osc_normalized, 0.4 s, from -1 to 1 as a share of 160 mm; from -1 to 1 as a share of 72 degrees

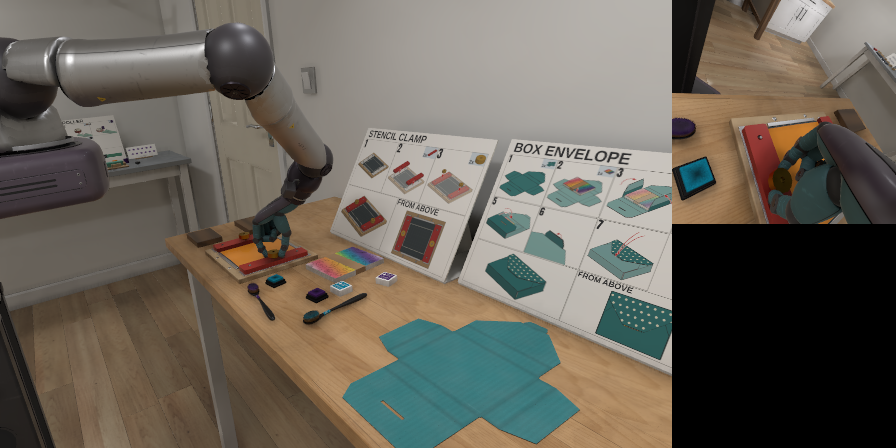R 461 36 38, 0 0 -100, -68 74 0, 10, tips 14 30 124, 16 67 125, 6 43 73, -10 40 65, -21 39 59. Base. Camera 68 -863 419, 50 80 -32, 83 -55 -8

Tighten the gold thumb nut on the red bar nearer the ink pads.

[0.000, 0.002, 0.000, -0.001, -0.001, -0.605, 1.00, 0.024, 0.114, -0.069, 0.027, -0.102, -0.072, 0.000, 0.000, -0.017, 0.000, 0.000, -0.016, 0.006, 0.007, -0.015, 0.000, 0.000, 0.000]
